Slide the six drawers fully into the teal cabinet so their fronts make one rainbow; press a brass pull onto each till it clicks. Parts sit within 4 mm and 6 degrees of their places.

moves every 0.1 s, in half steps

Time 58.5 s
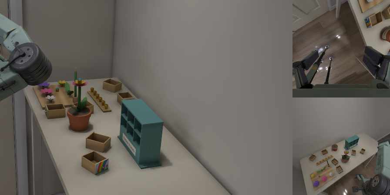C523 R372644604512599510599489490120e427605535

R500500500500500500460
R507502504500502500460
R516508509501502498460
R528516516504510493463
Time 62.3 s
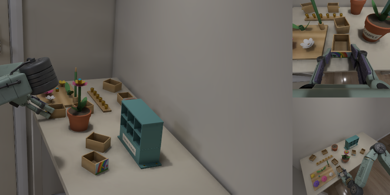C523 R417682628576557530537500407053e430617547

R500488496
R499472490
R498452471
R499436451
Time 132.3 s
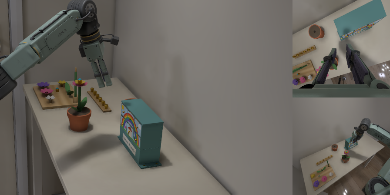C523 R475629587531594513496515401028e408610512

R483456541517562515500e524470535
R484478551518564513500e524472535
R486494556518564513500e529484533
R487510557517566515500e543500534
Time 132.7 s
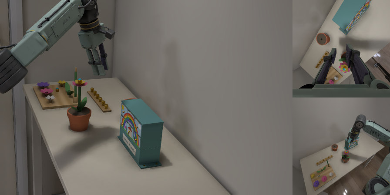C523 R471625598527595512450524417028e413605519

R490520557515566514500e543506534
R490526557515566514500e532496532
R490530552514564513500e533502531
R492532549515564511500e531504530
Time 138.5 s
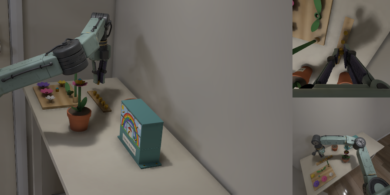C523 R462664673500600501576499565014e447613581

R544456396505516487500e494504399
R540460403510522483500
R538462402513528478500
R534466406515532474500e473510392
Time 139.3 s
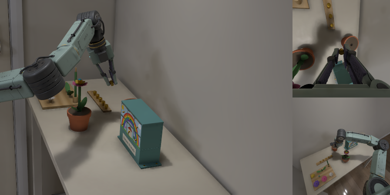C523 R478647628536592516588461526014e434616534

R517482403528532475500e430536394
R514484404530530476500e425548398
R510486404531528479500e422558408
R505488404534528478500e414572413
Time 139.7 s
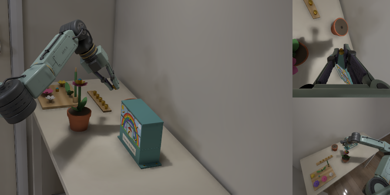C523 R481644607557578525582443495014e418626512

R502492404534526478500e407584421
R500496405535524479500e403598432
R496498403537522480500
R495500402539520481500
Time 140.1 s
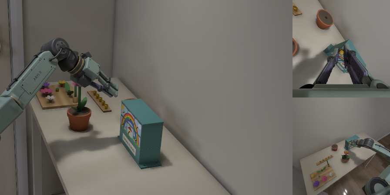C523 R481642586573560532568436464014e397648497

R495504402541520482500e395632478
R495508402543518481500e393636498
R494514404543516481500e398642520
R493524408542514483500e410646543
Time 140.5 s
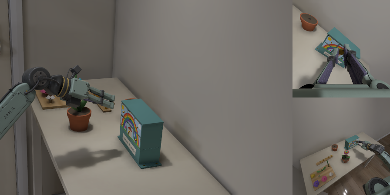C523 R479644565585537537553444436014e374678496

R494534411542510483500e421646565
R497554422542508483500e430646589
R500572440541506485500
R510586462536506486500
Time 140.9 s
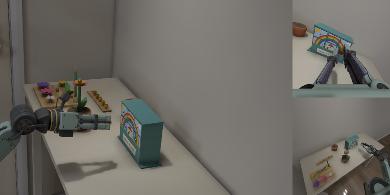C523 R478655548591513540542462418014e359710515

R522586485528504491500e489596611
R545568503520502493500e512556574
R562542517514500496500e532522532
R566520527e542500499
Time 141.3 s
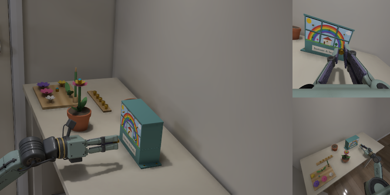C523 R487669548592501540539473412014e360724532

R558506524503500499500e540492486
R543500518e531490486
R526498511
R510498506
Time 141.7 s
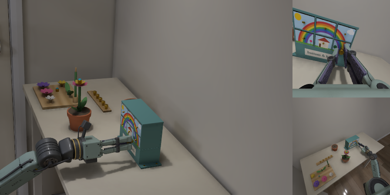C523 R497670552592500540539474411014e367723529

hold
hold
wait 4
R502498501
R505498503499500502500
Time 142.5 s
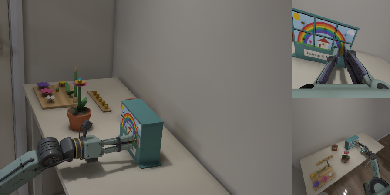C523 R497670552592500540539474411014e367722529

R507500504
R509500505
R510500503
R510500503
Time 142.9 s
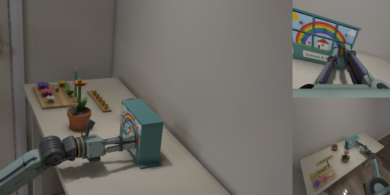C523 R499670553592501540539474412014e369722528

R509500505
R509500505
hold
hold
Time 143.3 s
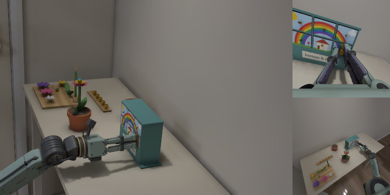C523 R500670553592501540539474412013e370722528

R506500501500500500514
hold
R502502501
R496500500
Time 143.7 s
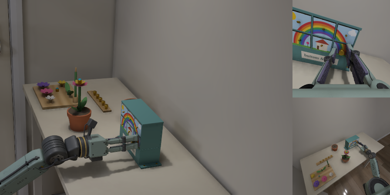C523 R500670554592501540539474412028e370721528

R490500497
R488500493
R482500492
R477500491e480504502
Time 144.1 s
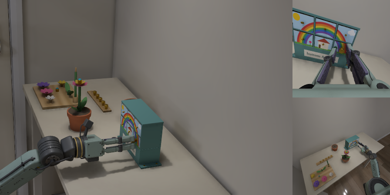C523 R497670552592501540539474412028e368722529

R482500492
R488500493
hold
hold
hold
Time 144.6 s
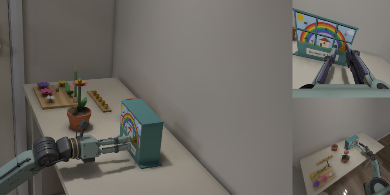C523 R495670551592501540539474412028e366723529

hold
B498502500
B491508500
R499498502 B480517500
B471525500
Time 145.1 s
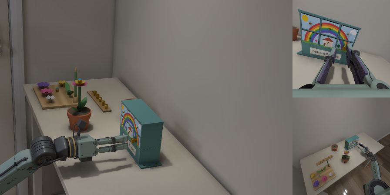C523 R491670554592501540539474412028e361723532

B464531499
B459535499
B458537499
B460535500
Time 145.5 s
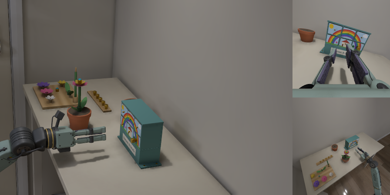C523 R471669565592501540539474411028e342723544

B464531500
B472525500
B480518499
B490509500
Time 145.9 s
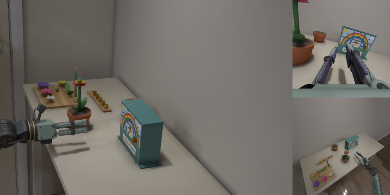C523 R456669574592501540538474411028e328723553

hold
hold
hold
hold
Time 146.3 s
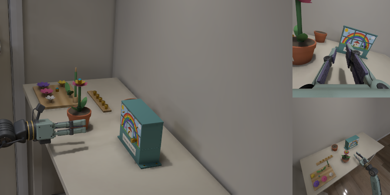C523 R456670575592501540539474411028e327723553

hold
hold
R505490507
R511476518
R525456528495500504500
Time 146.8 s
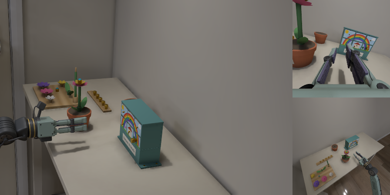C523 R457667576592501540539474412028e329722552

R537436536489500507500
R548420542480498511500e590400413
R553414545472498516500e613378420
R550414545465498521500e624366442
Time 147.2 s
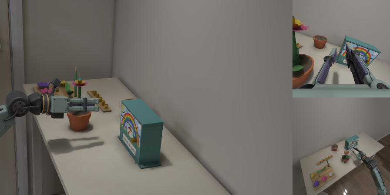C523 R467652585590515540543465416028e348702535

R546418548461496524500e620346456
R540424558460492525500e609330471
R534436568460490525500e600330496
R524454586460488525500e592344521
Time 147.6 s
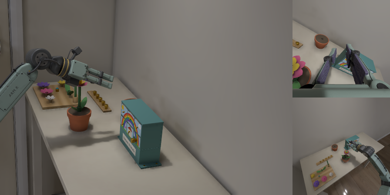C523 R476636598583543536555452432028e372667530

R508478593462486526500e579374539
R494502598462484529500
R482524594465484528500e560416556
R474536596465480528500e558428564
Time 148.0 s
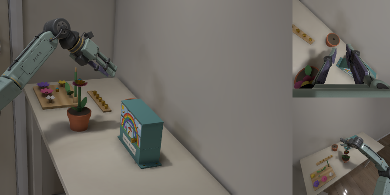C523 R475635618567568529572449453028e388643540

R471540594465478528500e555442569
R474544593469478530500e554450578
R475544592470478531500e549446584
R475544592472476532500e546452592
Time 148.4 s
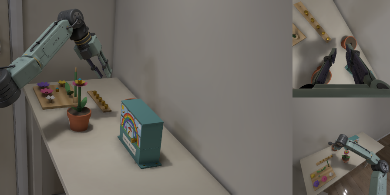C523 R469644638545587520588459478028e400631557

R475542592473474531500e546468601
R475544592475472532500e545484609
R476546590478474534500e541496616
R476550597481474533500e534498621
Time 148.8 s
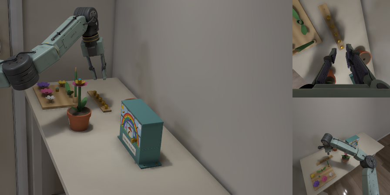C523 R464654658520598508598480503028e409626580

R476552597483476529500e523498620
R477552591488482521500e517506607
R478554589494488515500e511518592
R485552565498494508500
